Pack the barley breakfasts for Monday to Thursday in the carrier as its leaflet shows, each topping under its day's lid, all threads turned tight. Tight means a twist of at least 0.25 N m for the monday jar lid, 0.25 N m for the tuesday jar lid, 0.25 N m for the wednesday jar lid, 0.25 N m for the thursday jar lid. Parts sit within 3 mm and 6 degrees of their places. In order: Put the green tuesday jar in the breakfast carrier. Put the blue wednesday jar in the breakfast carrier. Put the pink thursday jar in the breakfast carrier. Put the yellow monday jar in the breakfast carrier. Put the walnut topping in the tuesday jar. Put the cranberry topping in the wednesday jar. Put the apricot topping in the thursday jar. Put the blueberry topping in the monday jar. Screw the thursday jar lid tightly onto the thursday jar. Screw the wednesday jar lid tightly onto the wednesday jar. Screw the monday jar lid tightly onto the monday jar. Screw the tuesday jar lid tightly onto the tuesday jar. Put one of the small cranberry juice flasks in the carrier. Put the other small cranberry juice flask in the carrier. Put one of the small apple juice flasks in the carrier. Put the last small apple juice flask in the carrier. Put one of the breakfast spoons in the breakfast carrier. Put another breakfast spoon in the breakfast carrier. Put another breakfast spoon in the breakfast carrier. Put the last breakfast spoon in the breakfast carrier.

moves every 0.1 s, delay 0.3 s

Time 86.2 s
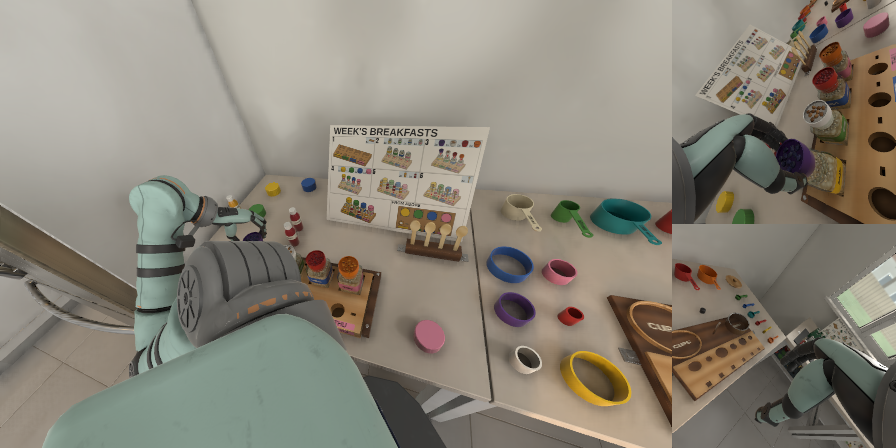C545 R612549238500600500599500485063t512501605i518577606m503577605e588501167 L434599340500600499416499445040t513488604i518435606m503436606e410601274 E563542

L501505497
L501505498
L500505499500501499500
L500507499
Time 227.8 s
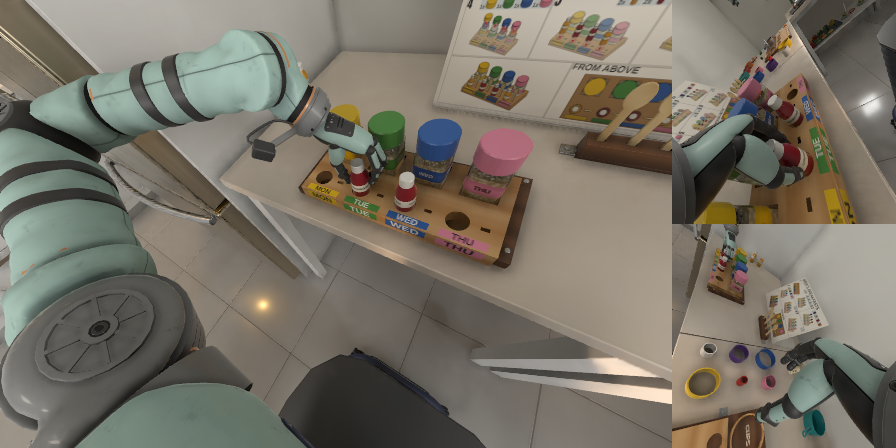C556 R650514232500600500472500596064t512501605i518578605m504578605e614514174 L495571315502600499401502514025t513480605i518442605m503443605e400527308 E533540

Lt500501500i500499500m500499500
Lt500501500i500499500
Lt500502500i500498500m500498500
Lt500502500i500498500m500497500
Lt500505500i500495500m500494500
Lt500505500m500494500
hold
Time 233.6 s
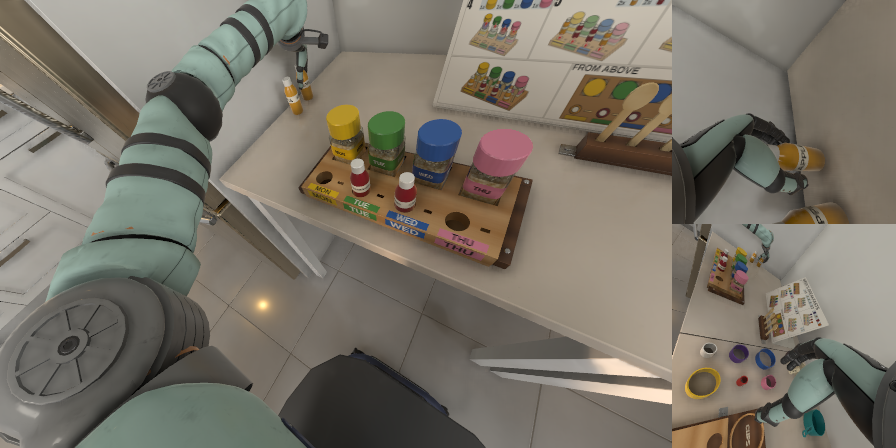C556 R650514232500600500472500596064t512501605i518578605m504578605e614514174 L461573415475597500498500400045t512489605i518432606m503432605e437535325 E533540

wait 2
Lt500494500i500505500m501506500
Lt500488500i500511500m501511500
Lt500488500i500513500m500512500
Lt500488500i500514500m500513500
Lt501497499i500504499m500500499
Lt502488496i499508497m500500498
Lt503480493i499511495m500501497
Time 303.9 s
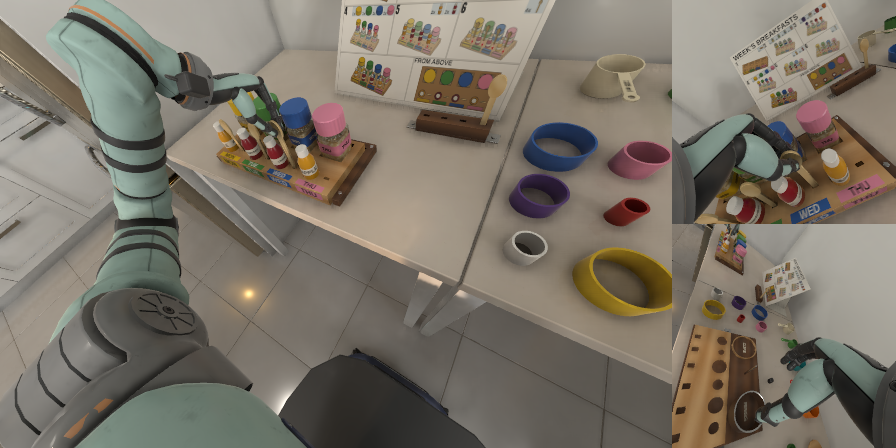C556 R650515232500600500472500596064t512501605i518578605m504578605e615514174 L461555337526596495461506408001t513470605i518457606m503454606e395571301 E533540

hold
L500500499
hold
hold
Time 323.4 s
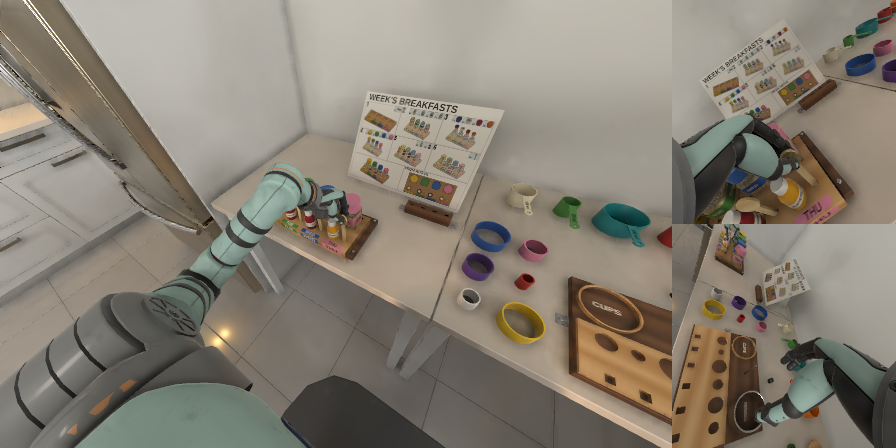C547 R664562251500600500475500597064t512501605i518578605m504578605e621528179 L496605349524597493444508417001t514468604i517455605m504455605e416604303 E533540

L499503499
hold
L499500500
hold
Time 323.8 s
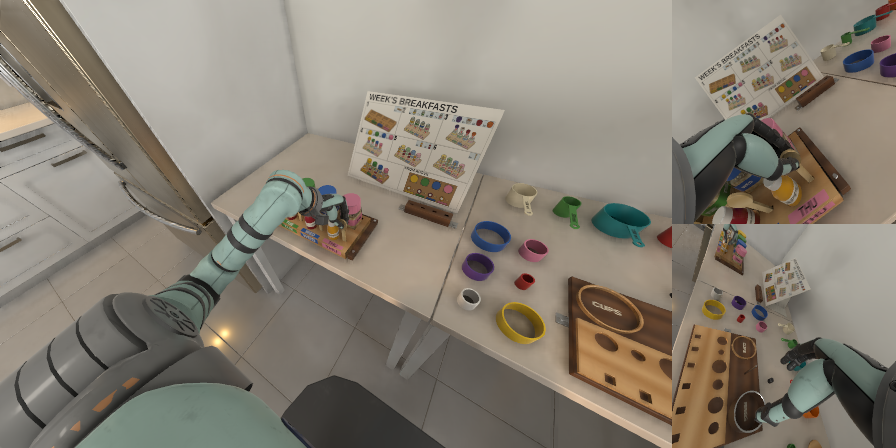C547 R664562251500600500475500597064t512501605i518578605m504578605e621528179 L495608348524597493444508417001t514468604i517455605m504455605e416606301 E533540

hold
L499499500500507500500
L499499500500513500500
L498499500500509500500
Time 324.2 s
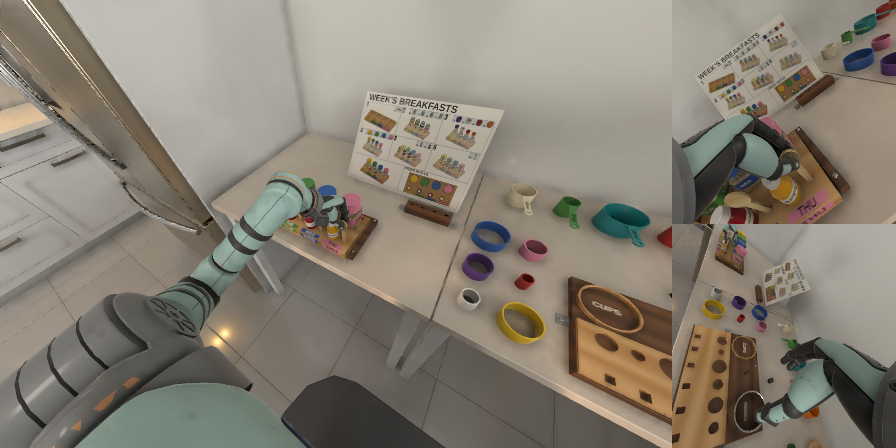C547 R664562251500600500475500597064t512501605i518578605m504578605e621528179 L495609349524597493444508417001t514468604i517455605m504455605e416606301 E533540

hold
hold
hold
Lt500496499i500503499m500501500
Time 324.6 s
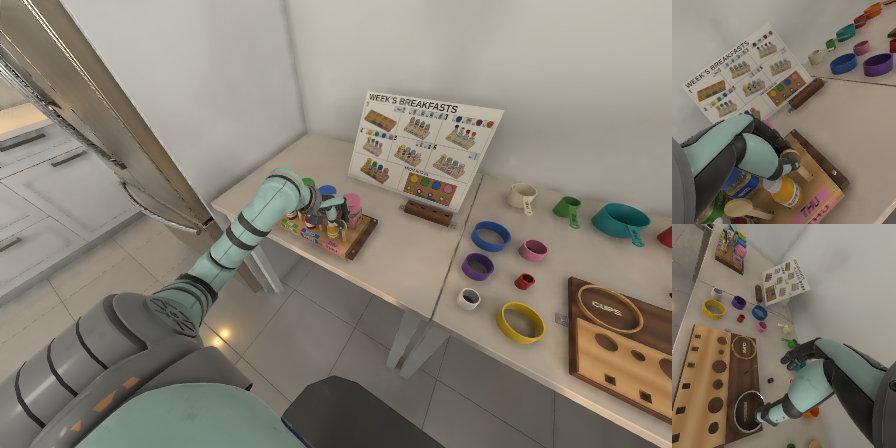C547 R664562251500600500475500597064t512501605i518578605m504578605e621528179 L495609349523597490435508425001t514468604i517455605m504455605e415605302 E533540

Lt500499500i500501500m500501500
Lt500501500i500499500m500499500
Lt500501500i500498500m500498500
Lt500502500i500498500m500497500
Lt500503500i500497500m500497500
Lt500506500i500493500m500494500
Lt500508500i500490500m500491500
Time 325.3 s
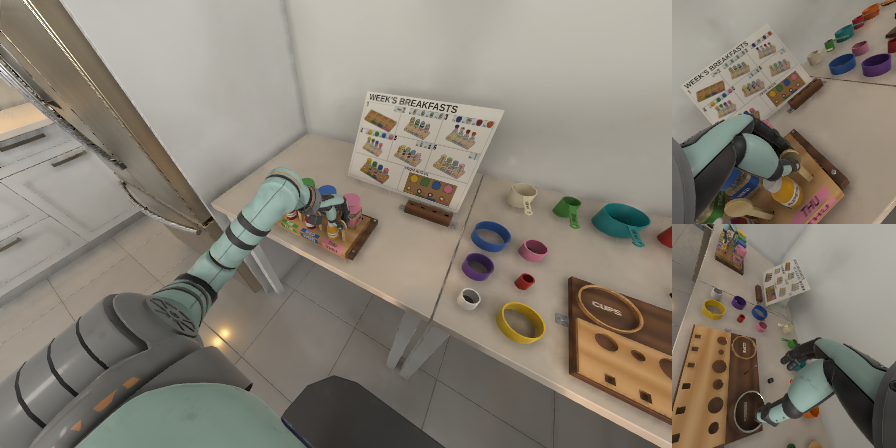C547 R664562251500600500475500597064t512501605i518578605m504578605e621528179 L495609349523597490435508425004t513470605i517453606m504453605e415605302 E533540

hold
hold
Lm500498500
hold
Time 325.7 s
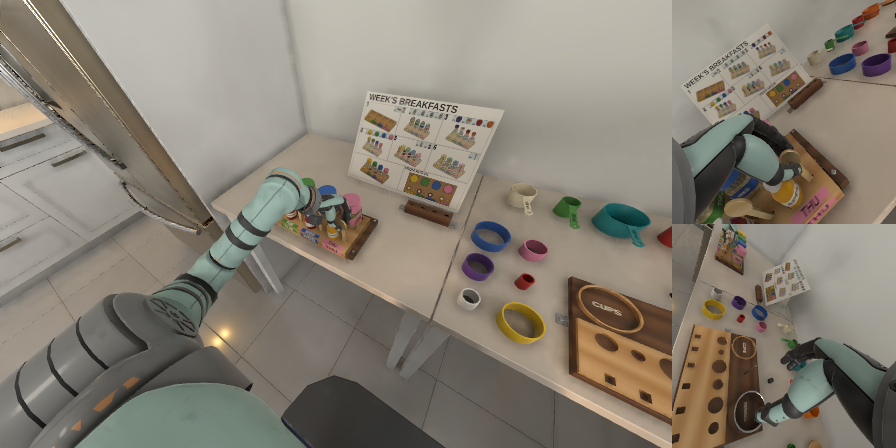C547 R664562251500600500475500597064t512501605i518578605m504578605e621528179 L495609349523597490435508425018t513476605i517445606m504446605e415605301 E533540

L499496499t499501500
L499484499e502495508
L497471500
L489461501500499500500
L480457501500498500500
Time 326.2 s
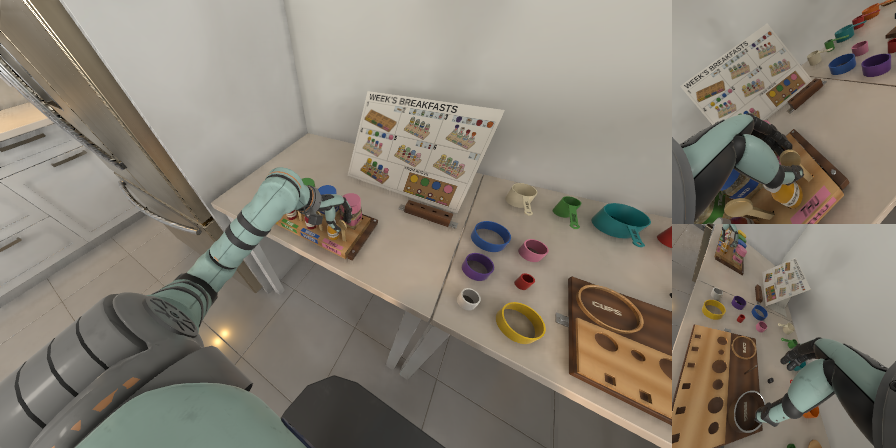C547 R664562251500600500475500597064t512501605i518578605m504578605e621528179 L495609348523597490435508425024t513479604i517442606m504443605e415604302 E533540

L473462500500498499500e480475507
L472472500500497499500e482482500
L478481501e487487498
L486488501
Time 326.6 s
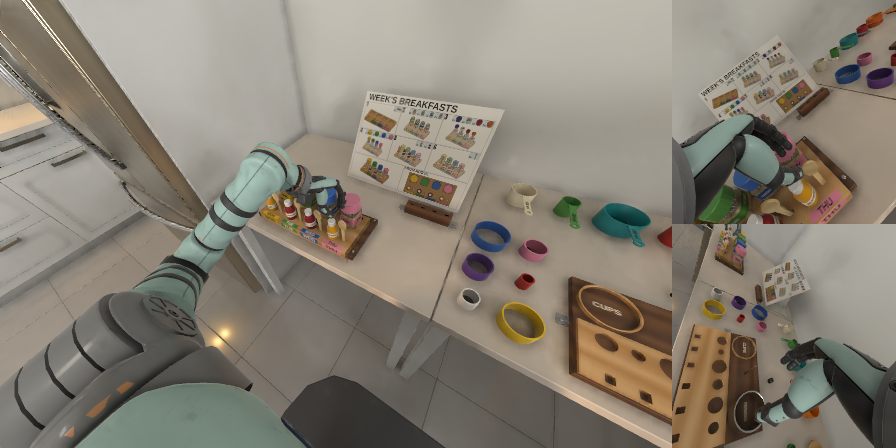C547 R664562251500600500475500597064t512501605i518578605m504578605e620528179 L491593349523597491436508424024t512479604i517442606m504443605e410594309 E533540

L492494500
L496496500500499501500
hold
L499499499500500500500
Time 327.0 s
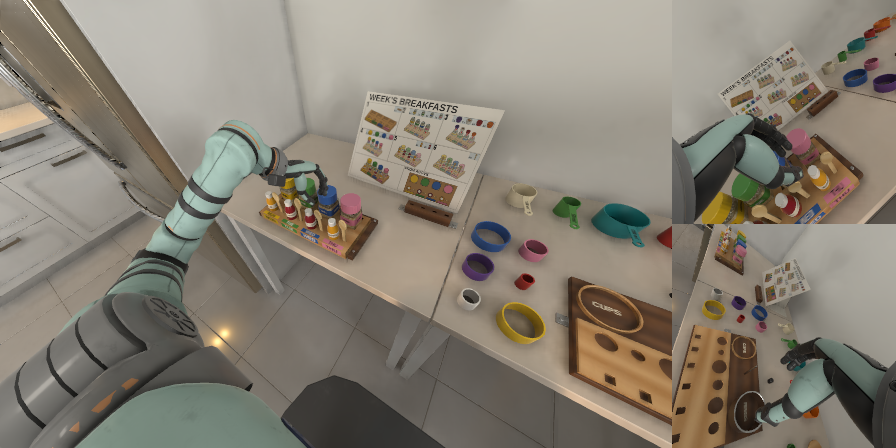C547 R664562251500600500475500597064t512501605i518578605m504578605e621528179 L482584349524597492438509422024t512479604i517442606m504443605e404588308 E533540

hold
hold
hold
hold
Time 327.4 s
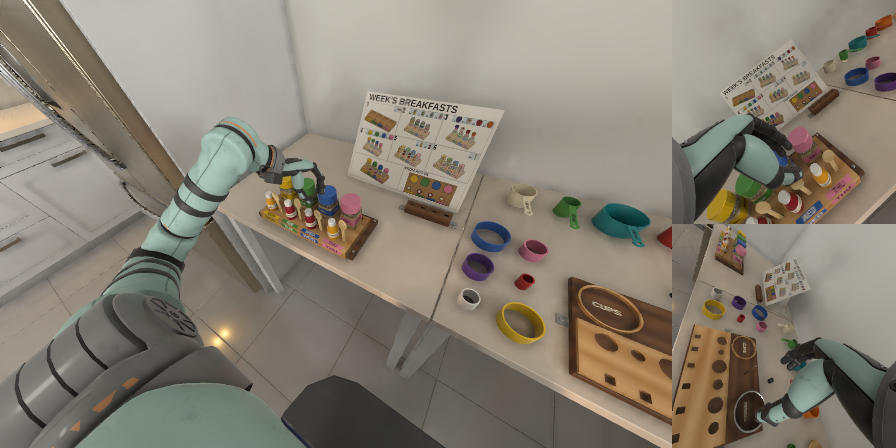C547 R664562251500600500475500597064t512501605i518578605m504578605e621528179 L481583349523597492439508421024t512479604i517442606m504443605e403587308 E533540

hold
hold
hold
hold
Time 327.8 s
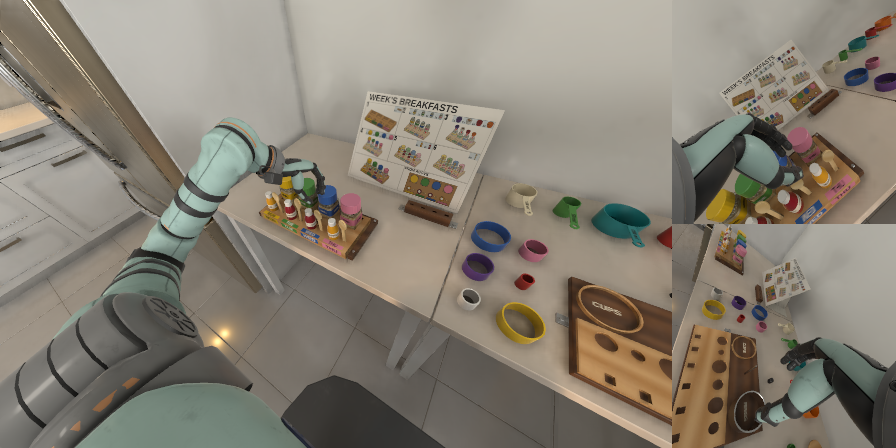C547 R664562251500600500475500597064t512501605i518578605m504578605e621528179 L481584349523597492439508422024t512479604i517442606m504443605e403587308 E533540

hold
hold
hold
hold
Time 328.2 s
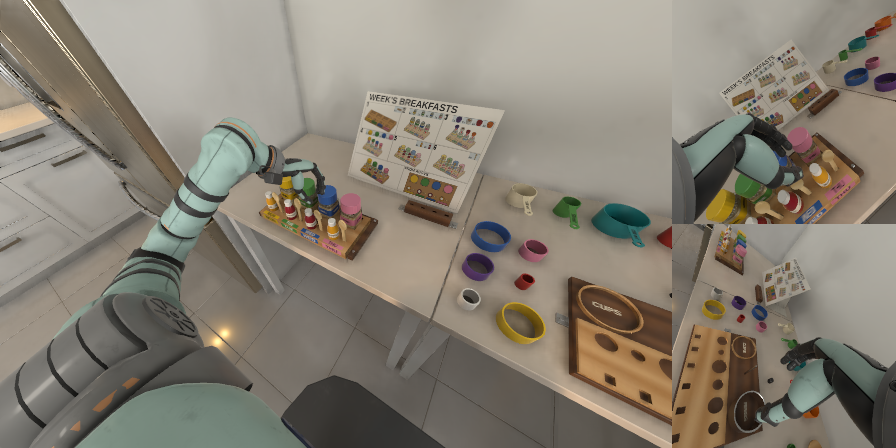C547 R664562251500600500475500597064t512501605i518578605m504578605e621528179 L481584349523597492439508422024t512479604i517442606m504443605e403587308 E533540

done
